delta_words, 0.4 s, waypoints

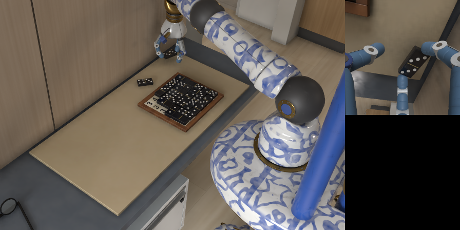R 46 948 1360, 1 100 0, -58 0 82, 61, tips 0 -37 147, 34 19 147, -34 19 147. Base. Camera 995, 3 68 74, 100 -5 0

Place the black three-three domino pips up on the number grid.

R left 8 up 22 near 69 tipnear 3 ccw 29 close 4t500500500i496500500m503499500 B500500500
